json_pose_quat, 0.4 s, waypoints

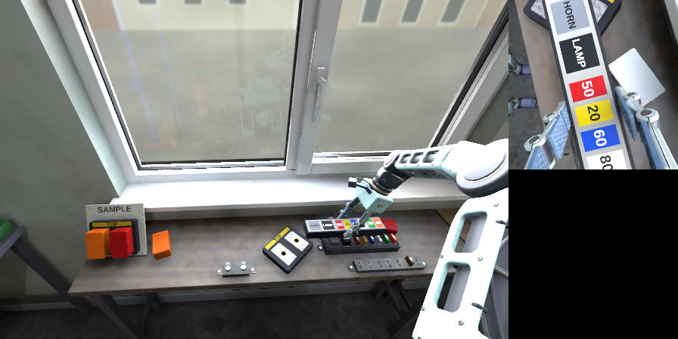R 588 -55 131, -8 33 -94, 96 27 1, 57. Base. Camera 5 154 777, 78 17 -60, 22 -98 0
{"arm": {"position": [0.588, -0.055, 0.131], "rotation": [0.135, -0.596, -0.784, -0.106], "gripper": 0.057}, "base": [0.000, 0.000, 0.000]}

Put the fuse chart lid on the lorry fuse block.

{"arm": {"position": [0.604, -0.135, 0.112], "rotation": [0.133, -0.596, -0.785, -0.105], "gripper": 0.047}}
